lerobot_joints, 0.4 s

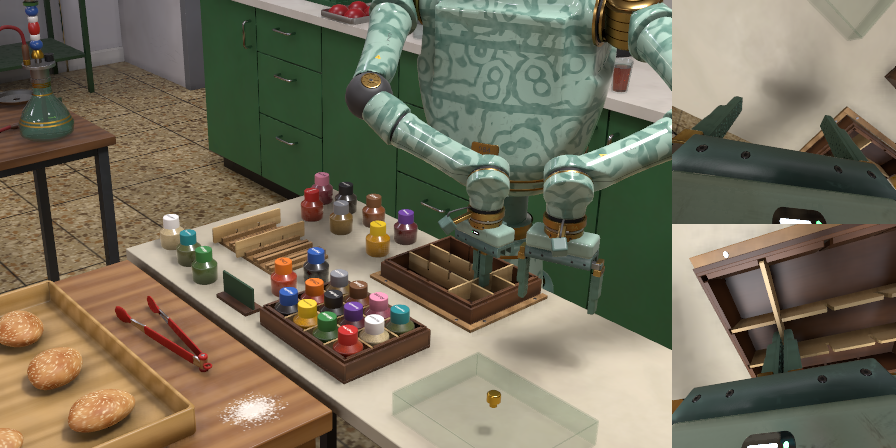R joints 67 -6 -108 75 91 -83 -45, 342 85 40, -1 0 -100, -37 -93 1, 3. L joints 74 45 -94 87 102 -86 69, 484 276 119, 0 0 -100, 0 -100 0, 110. Torso joints 424. Base. Camera 1941 694 916, -79 -46 -41, -50 86 0
{"right_j1.pos": 66.9, "right_j2.pos": -6.2, "right_j3.pos": -108.2, "right_j4.pos": 74.6, "right_j5.pos": 91.3, "right_j6.pos": -83.3, "right_j7.pos": -45.2, "right_grip.pos": 3, "left_j1.pos": 74.2, "left_j2.pos": 45.4, "left_j3.pos": -93.7, "left_j4.pos": 86.7, "left_j5.pos": 101.7, "left_j6.pos": -85.5, "left_j7.pos": 68.7, "left_grip.pos": 100, "t1.pos": 423.9, "forward.pos": 0.0, "left.pos": 0.0, "turn_left.pos": 0.0}

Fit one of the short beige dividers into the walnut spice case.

{"right_j1.pos": 66.4, "right_j2.pos": -6.3, "right_j3.pos": -108.3, "right_j4.pos": 74.0, "right_j5.pos": 90.7, "right_j6.pos": -82.7, "right_j7.pos": -45.6, "right_grip.pos": 0, "left_j1.pos": 74.2, "left_j2.pos": 45.4, "left_j3.pos": -93.7, "left_j4.pos": 86.7, "left_j5.pos": 101.7, "left_j6.pos": -85.5, "left_j7.pos": 68.7, "left_grip.pos": 100, "t1.pos": 424.0, "forward.pos": 0.0, "left.pos": -0.1, "turn_left.pos": 0.0}
